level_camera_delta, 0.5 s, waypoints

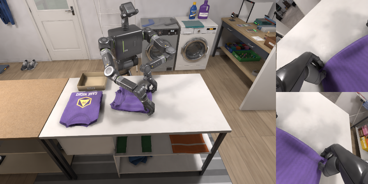R 45 908 832, -25 96 11, 95 27 -15, 7, tips 17 41 121, 21 62 124, 4 63 124, -13 60 122, -28 62 109. L 82 908 1059, -28 96 -3, -95 -27 15, 6, tips 17 -40 121, 21 -61 124, 4 -62 124, -13 -60 122, -28 -62 109. Base. Camera 925, -2 65 76, 100 3 0

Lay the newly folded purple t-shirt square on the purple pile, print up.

R496501501501500503494t500514495i499488496m500493499r500498500l500497500 L496501501500500503494t500487496i500511497m500506498r501504500l500503500 B500500500
